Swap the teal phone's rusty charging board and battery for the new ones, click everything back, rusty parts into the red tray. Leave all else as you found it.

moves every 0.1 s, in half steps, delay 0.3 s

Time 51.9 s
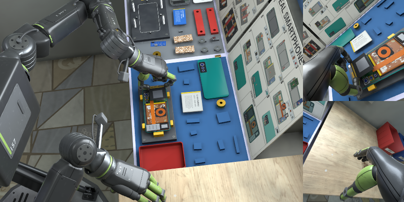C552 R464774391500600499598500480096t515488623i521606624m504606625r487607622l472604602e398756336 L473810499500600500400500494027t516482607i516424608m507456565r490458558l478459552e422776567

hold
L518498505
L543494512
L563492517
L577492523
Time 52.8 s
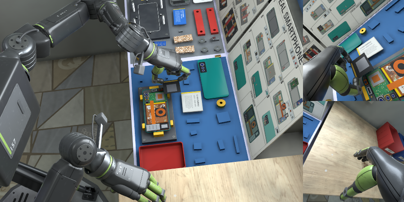C552 R464774391500600499598500480096t515488623i521606624m504606625r487607622l472604602e398756336 L487807503499600500400499494027t517482607i516424608m507455563r490457557l478459552e424776565

L581518524e521506477
L569528521e519504479
L545536514502502498500
L520540505
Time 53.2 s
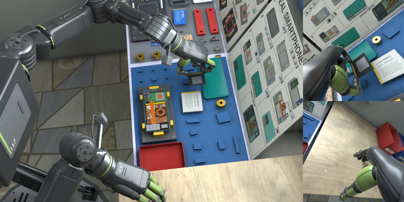C552 R464774391500600499598500480096t515488623i521606624m504606625r487607622l472604602e398756336 L507807509499600500400499496027t517482607i516424608m507455563r490457557l478459552e429777560

L504530500
L498516498
hold
hold
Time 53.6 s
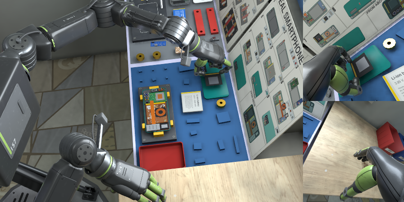C552 R464774391500600499598500480096t515488623i521606624m504606625r487607622l472604602e398756335 L518815512499600500400499497027t517482607i516424608m507455563r490457557l478459552e432778557

hold
Lt500494499m500501501
L498498498t499498500i500503500m500501505r500501502l500500501
L498496498t499503501i499498501m500500507r500502507l501502505
L498492498t499504502i499496502m500501509r500502508l501502507
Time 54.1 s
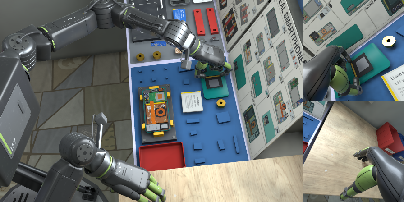C552 R464774391500600499598500480096t515488623i521606624m504606625r487607622l472604602e398756336 L518817512500600500400500497027t517481607i516424608m507455563r490457557l478459552e432779557

L498492498t500505502i499495502r500501506
L496492498r500501503l500501502
L496488498t500502500i500499500l500500501
L498484498i500501500r500500501
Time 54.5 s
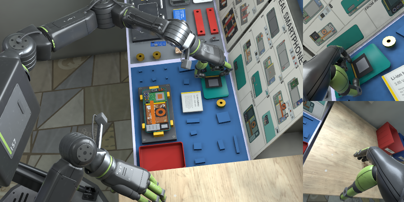C552 R464774391500600499598500480096t515488623i521606624m504606625r487607622l472604602e398756336 L518816512500600500400500497030t515484608i516422609m507456571r490459563l479461556e432779557

hold
L498496498
hold
hold
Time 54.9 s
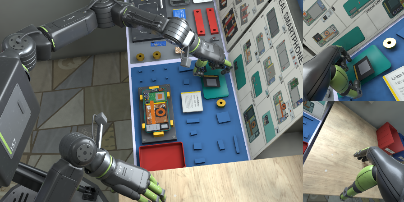C552 R464774391500600499598500480096t515488623i521606624m504606625r487607622l472604602e398756336 L518814512500600500400500497034t515487609i515420610m507457574r490460566l478461559e432778557

Lt500499500
L494486494500506500500t502487498i502511498
L487466489500516500500
L471462471500530500500
L446474448500546500500t500500499i500504499
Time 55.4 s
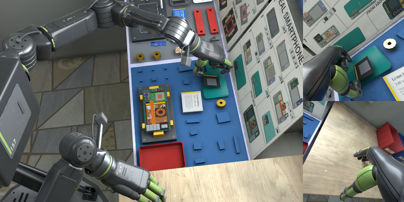C552 R464774391500600499598500480096t515488623i521606624m504606625r487607622l472604602e398756336 L518814512500600500400500497032t515486609i515421610m507457574r490460566l478461559e432778557

L431486433502556500500
L427492429502560502500t500502500i500502500
L427494427500562502500t500497500i500501500
L427494427500562502500t500499500
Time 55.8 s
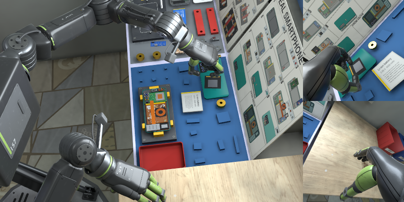C552 R464774391500600499598500480096t515488623i521606624m504606625r487607622l472604602e398756336 L510807505500600501403500524016t517476607i517432608m507457574r490460566l478461559e431776559

L427496427502562502500t500497499i500503499m500500499r500500499e502500498
L427502425500560502500t500497500i500501500m500500501r499500500e506502494
L427504425500560502500t500498499i500502499m499500500r500500499
L427506427500562502500t501499500i500499500m500500501r500500501
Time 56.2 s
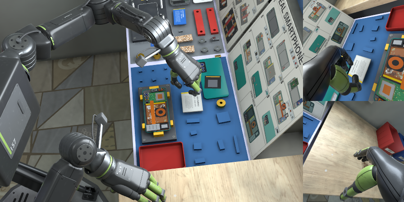C552 R464774391500600499598500480096t515488623i521606624m504606625r487607622l472604602e398756336 L494806489500600502424499565015t517475607i517434608m507457574r490460566l478461559e430777560

L429506429500560502500
L431508431502556502500
L441510443502548502500
L460514460500534502500
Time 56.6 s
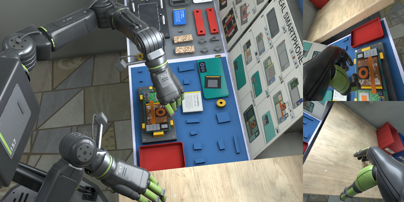C552 R464774391500600499598500480096t515488623i521606624m504606625r487607622l472604602e398756336 L480807475500600503457498590012t517473606i518435607m506457574r490460566l478461559e433778556

L477514479500518502500
L490508490
hold
hold
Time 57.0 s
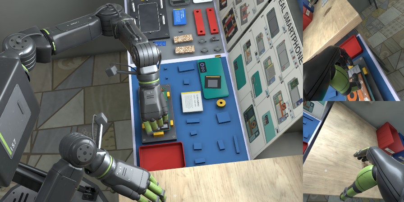C552 R464774391500600499598500480096t515488623i521606624m504606625r487607622l472604602e398756336 L468809463500600504493496600012t518473606i518434607m507457574r490460567l478461559e438781549

hold
L500506498
L504514498
L502516496
L500514496
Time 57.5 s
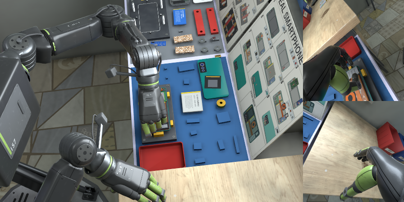C552 R464774391500600499598500480096t515488623i521606624m504606625r487607622l472604602e399756336 L467810462500600504494496600012t518473606i518434607m507457574r490460567l478461559e438782549

L498508498
hold
Lt499500501
hold
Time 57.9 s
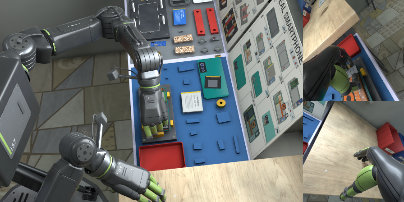C552 R464774392500600499598500480096t515488623i521606624m504606625r487607622l472604602e399756336 L468813462500600504494496600012t518472606i518434607m507457574r490460567l478461559e438783548

Lt499496501i500505500
L498504498t500496501
Li501505500
L498504498t500497500i500499500
Lt500497500i500499500
Lt500498500
Lt500500499i500504499m500500499r500500499
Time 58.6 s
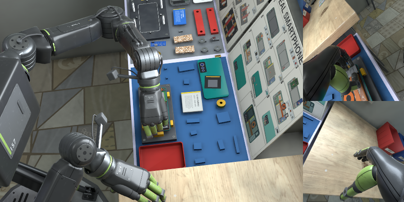C552 R464774391500600499598500480096t515488623i521606624m504606625r487607622l472604602e399756336 L468812462500600504494496600008t517470606i518438608m507457574r490460567l478461559e438783548

Lt501498499i501506498m500500497r500500497l501500498
Li501505498
Lm500500497r500500497l501500497
L496502498t500497499m500500497r500500497
L496500498m500500497r500500497l500500498
L496498498m500500497l500499498
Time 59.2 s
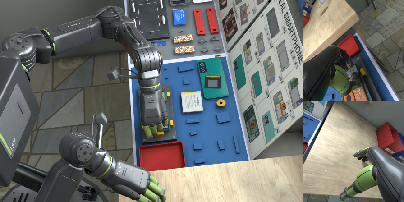C552 R464774391500600499598500480096t515488623i521606624m504606625r487607622l472604602e399756336 L468813462500600504494496600007t518469606i518438608m507457572r490460564l479461557e438783548

hold
L498496498r500499499l500499499
hold
L498494498
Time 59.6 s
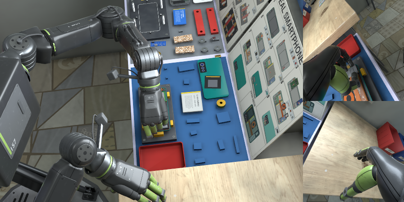C552 R464774391499600499598500480096t515488623i521606624m504606625r487607622l472604602e399756336 L468812462500600504494496600007t517469606i518438608m507457568r490460561l479460555e438783548

L496492498t500496498i500505498m500499499r500499499
L496488498
L498490500
L498486498
L498484498
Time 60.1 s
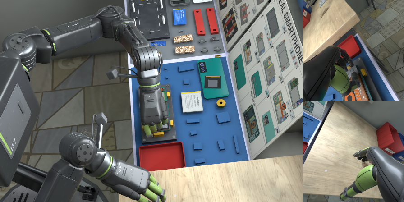C552 R464774391500600499598500480096t515488623i521606624m504606625r487607622l472604602e398756336 L467811462500600504494496600007t517469606i518438608m507456567r490459560l478459554e438782548

L498490498
hold
hold
L522498495
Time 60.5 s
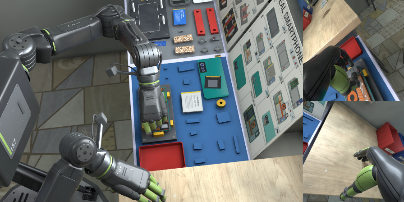C552 R464774391500600499598500480096t515488623i521606624m504606625r487607622l472604602e399756336 L468808462500600504494496600007t517469606i518438608m507456566r490459559l478459554e438781548

L550494490e511494483
L573494487500502500500
L587498486
L591512484500502500500
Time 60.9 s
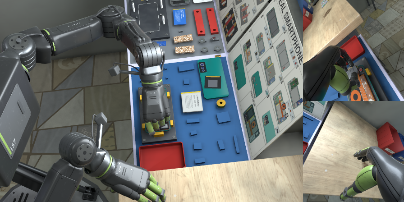C552 R464774392500600499598500480096t515488623i521606624m504606625r487607622l472604602e399756336 L471808462500600503494497600007t517469606i518438608m507456566r490459559l478459554e439781547

L583524484
L556538489500502498500
L526544495
L506534500
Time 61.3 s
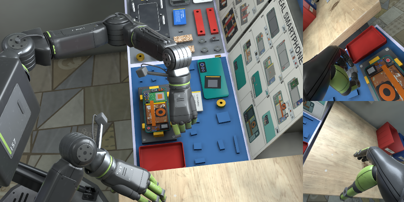C552 R464774391500600499598500480096t515488623i521606624m504606625r487607622l472604602e398756336 L491809459499600503495497600007t517469606i518438608m507456566r490459559l478459554e445780536

L500518500
hold
hold
hold
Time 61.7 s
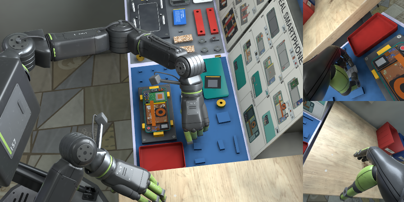C552 R464774391500600499598500480096t515488623i521606624m504606625r487607622l472604602e398756336 L497817458499600503496497600007t517469606i518438608m507456566r490459559l478459554e447783531

L498502498t500498499i500502499
L498504498t499500500i500501500
L496504498t500502500i500498500
Lt500505501i500495500
L498498500t500507500i499493500m500500502r500500502l500500501
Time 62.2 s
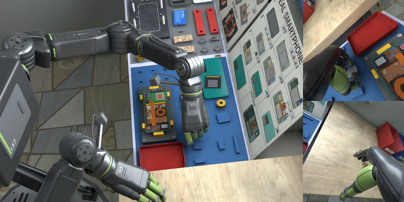C552 R464774391500600499598500480096t515488623i521606624m504606625r487607622l472604602e398756336 L497818458500600503496497600007t517469607i518438608m507456566r490459559l478459554e446783531

L498492500t500505500m500501505l500500502
L498482498t500501499m500500505l500500503
L496476498t500499500m500500505r500500502l500500502
L496482496l500500502
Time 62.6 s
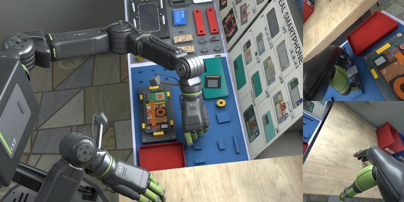C552 R464774391500600499598500480096t515488623i521606624m504606625r487607622l472604602e398756336 L497818458500600503496497600016t517475607i517433608m507456567r490459561l478459554e446783531

L498494498r500500502
Lm500500501r500500502
Ll500501501
L496496498500498500500t500495500i500505500r500501502l501502502
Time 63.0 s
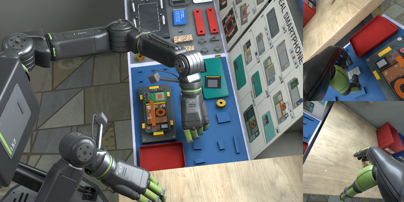C552 R464774391500600499598500480096t515488623i521606624m504606625r487607622l472604602e398756336 L496814458500600503496497600016t517475606i517431608m507456573r490459563l478459557e447782531

L494484498500486500500e497488516
L492470500500470500500i501505500
L482470503500454500500i500504500
L472478505500444498500t500499500i500503500
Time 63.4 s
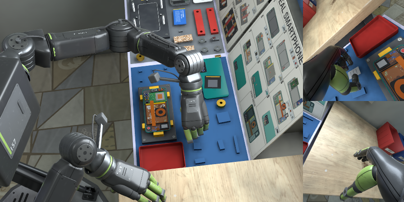C552 R464774391499600499598500480096t515488623i521606624m504606625r487607622l472604602e398756336 L496814458499600503494497600012t517472607i517434608m507456574r490459565l479461559e447782531

L466486508500440498500t500498500i500502500
L464492508498440500500t500501499
L464496506498440500500t501498498i501504498m500500499r500500499l500499499
L464498508500440500500t501500500i500501500m499500500r499500500l500499500
